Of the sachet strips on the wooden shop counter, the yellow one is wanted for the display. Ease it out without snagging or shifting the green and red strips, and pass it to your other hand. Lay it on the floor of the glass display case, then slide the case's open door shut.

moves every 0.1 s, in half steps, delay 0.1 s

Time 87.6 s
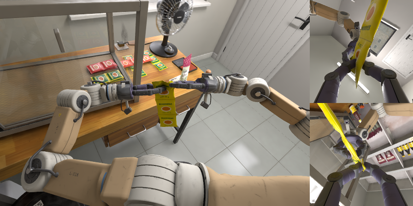C549 R530589349401499486512440421000t500498647i500509649e641591315 L520597351598484510500550587000t500503646i500487650e450614283

hold
hold
hold
hold
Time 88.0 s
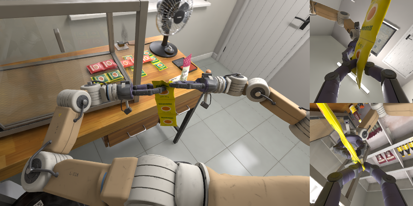C549 R530589349401499486512440421000t500497647i500508649e641591315 L520597351598484510500550587000t500503646i500488649e450614283

hold
hold
hold
hold
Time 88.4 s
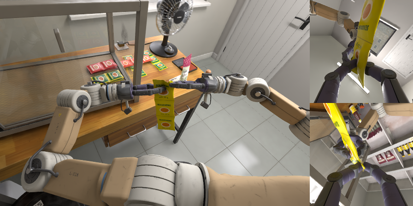C549 R530589349401499486512440421000t500497647i500508649e641591315 L520597351598484510500550587000t500503646i500488649e450614283

hold
hold
hold
hold
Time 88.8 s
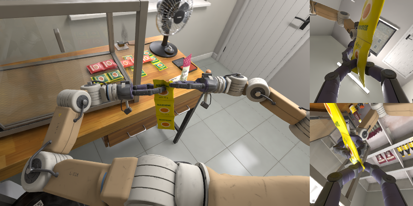C549 R530589349401499486512440421000t500497647i500508649e641591315 L520597351598484510500550587000t500503646i500488649e450615283

hold
hold
Rt500510494i500481490 Li500522490
Rt500498498i500494495
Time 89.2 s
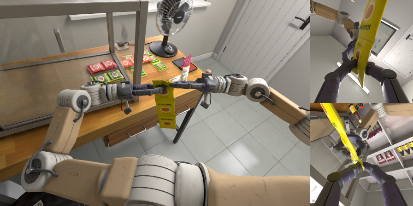C549 R530589349401499486512440421000t500497647i500508649e641591315 L520597351598484510500550587000t500504646i500489649e450615283

Rt500484499i500511497 Lt500489495
Rt500479499i500518498 Li500521490
Rt500481499i500521500
Ri500512501
